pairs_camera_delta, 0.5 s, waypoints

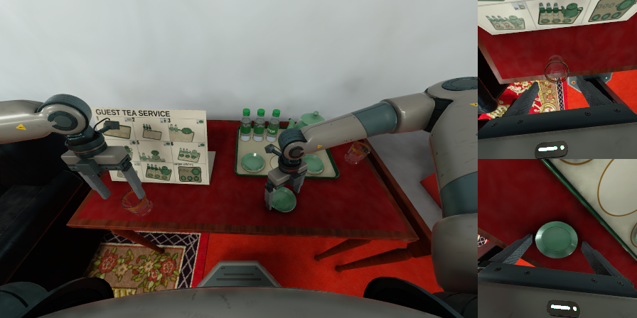R 172 149 618, 8 74 67, 87 -39 32, 128. L -361 109 497, 1 78 62, 100 -1 0, 98. Base. Head 0 50. Camera 590, 0 -64 -77

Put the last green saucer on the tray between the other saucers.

R: position x=+0 y=+1 z=+2 rotation rx=+0.4 ry=-0.5 rz=-0.2 grip=-40 | L: position x=+0 y=+0 z=+0 | base forward=+0 left=+0 turn_left=+0.0 | head pan=-0.6 tilt=-0.3
